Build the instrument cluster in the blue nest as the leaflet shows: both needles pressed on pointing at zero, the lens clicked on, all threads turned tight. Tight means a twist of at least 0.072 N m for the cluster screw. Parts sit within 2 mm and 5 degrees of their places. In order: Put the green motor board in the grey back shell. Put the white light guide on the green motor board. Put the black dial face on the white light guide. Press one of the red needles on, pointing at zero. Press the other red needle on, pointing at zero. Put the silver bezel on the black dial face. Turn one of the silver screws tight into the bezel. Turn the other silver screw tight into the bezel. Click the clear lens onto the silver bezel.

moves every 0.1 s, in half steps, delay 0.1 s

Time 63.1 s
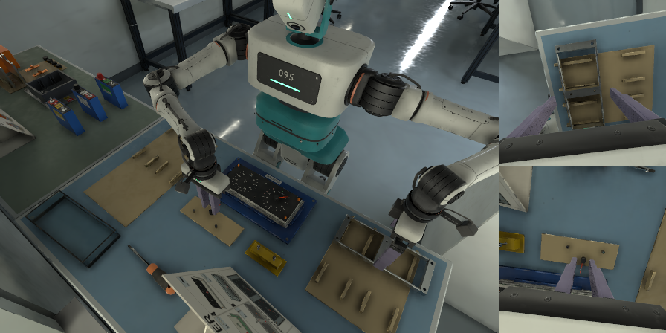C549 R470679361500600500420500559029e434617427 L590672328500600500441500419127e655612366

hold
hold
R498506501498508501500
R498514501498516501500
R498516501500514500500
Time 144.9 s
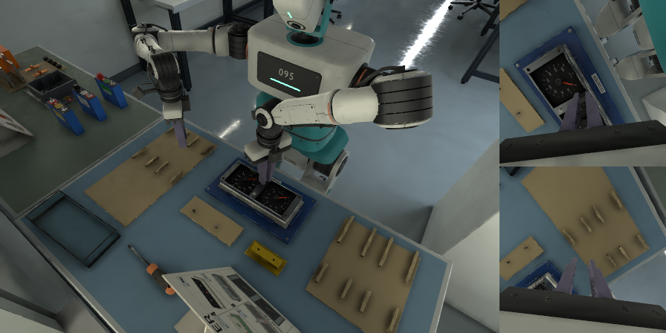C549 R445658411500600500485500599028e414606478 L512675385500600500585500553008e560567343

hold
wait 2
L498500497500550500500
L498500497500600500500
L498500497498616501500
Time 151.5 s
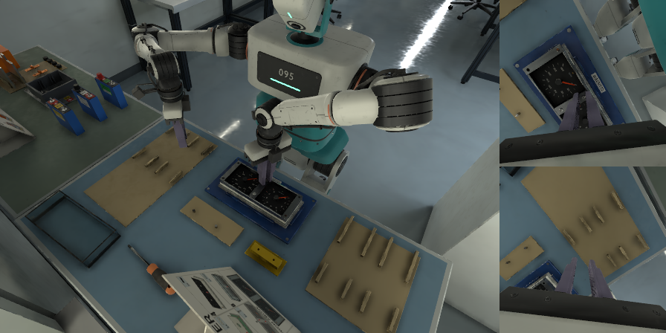C549 R445658411500600500485500599028e414606478 L512675384500600500585500553008e560568342

hold
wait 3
L497500499500550500500
L497500499500600500500e502518487
L496500498501616502500
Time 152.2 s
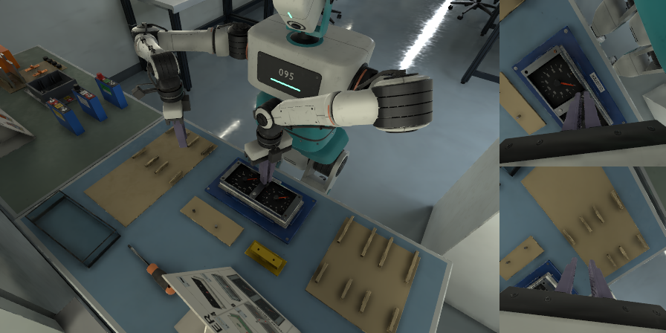C549 R445658411500600500485500599028e414606478 L512675384501600500596499529007e560570341

L496500498501618502500
L496500498501618502500
L496500498500618500500e501520490
L495500499498618501500
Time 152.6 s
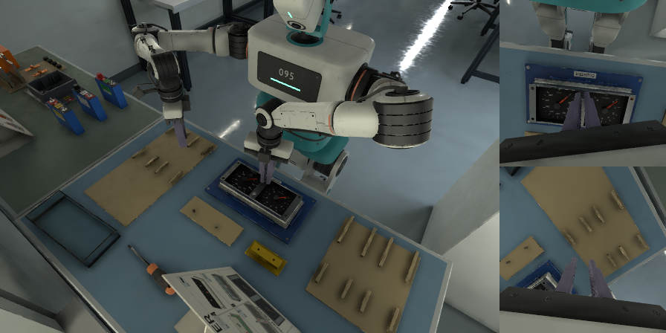C549 R445658411500600500485500599028e414606478 L512675384501600500583500444007e561575338

L495500499499618503500
L495500499501618502500
L495500499501618502500e503514493
L495500499501618502500
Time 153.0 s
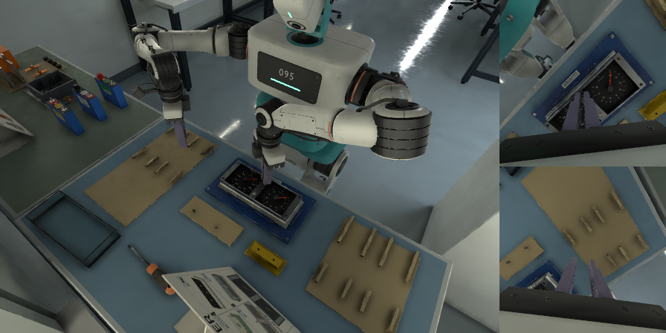C549 R445658411500600500485500599028e414606478 L512675384501600500508500400007e561579336

L495500499501618502500
L496500500501618502500
L496500500499620503500e501514495
L496500500498620501500
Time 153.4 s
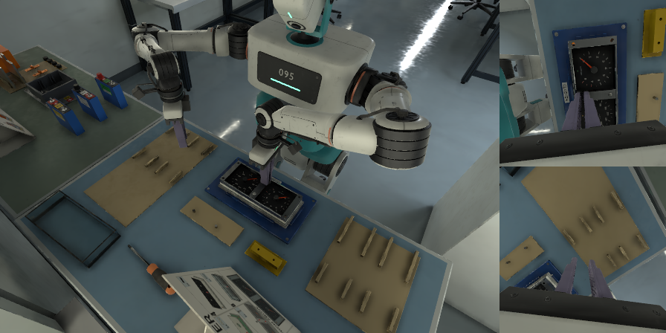C549 R445658411500600500485500599028e414606478 L512675384500600500436500423008e562582334

L496500498500618500500
L498500497500618500500e504512495
L495500496499618503500
L496500498498620501500
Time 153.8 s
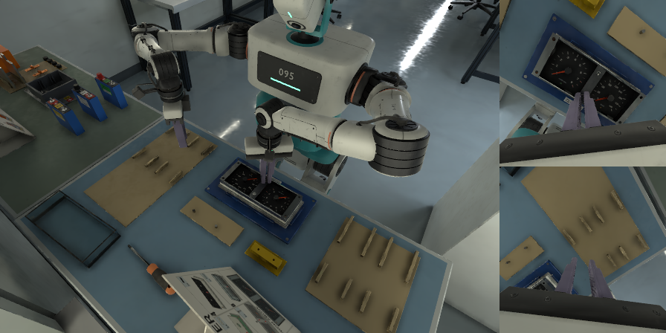C549 R445658411500600500485500599028e414606478 L512675384500600500401500514008e563586333

L496500500500620500500
L496500500500618500500e501508497
L496500500501618502500
L498500501501620502500
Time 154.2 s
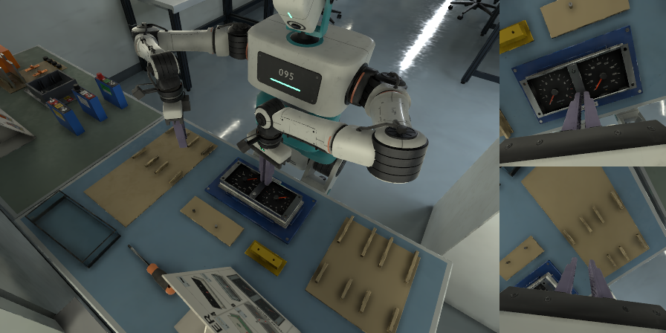C549 R445658411500600500485500599028e414606478 L512675384500600500449500586008e563588332

L498500501500620500500e499506498
L500500500498618501500
L500500500498608501500
L500500500500566500500
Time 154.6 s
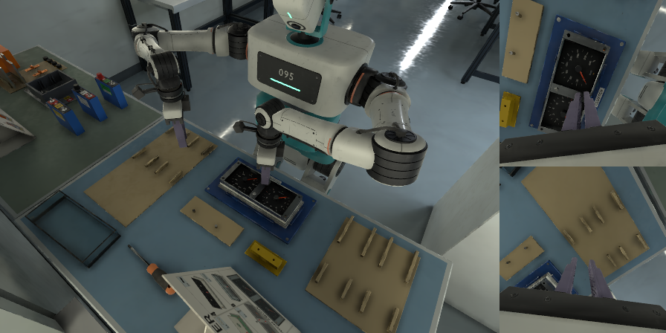C549 R445658411500600500485500599028e414606478 L512675384499600500536500593008e563591332

L499500498500522500500
L499500498500504500500
hold
hold
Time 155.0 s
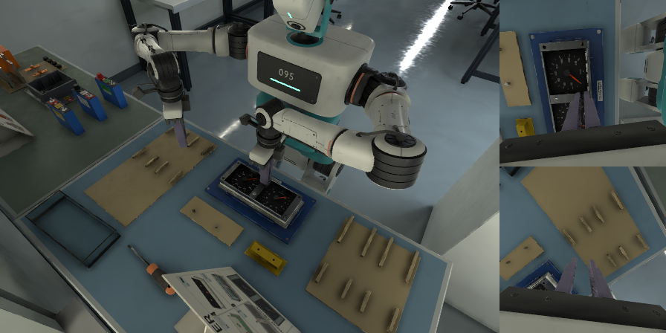C549 R445658411500600500485500599028e414606478 L512675385500600500554500584007e563591331

L499500498500500500518
hold
hold
hold
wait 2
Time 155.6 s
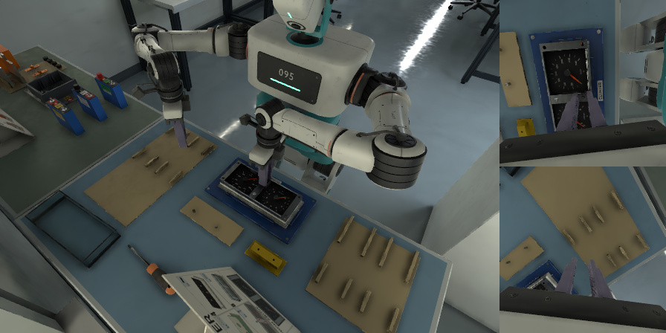C549 R445658411500600500485500599028e414606478 L511675384500600501554500584025e563591331

hold
hold
L500478500
L500452500
L502434499
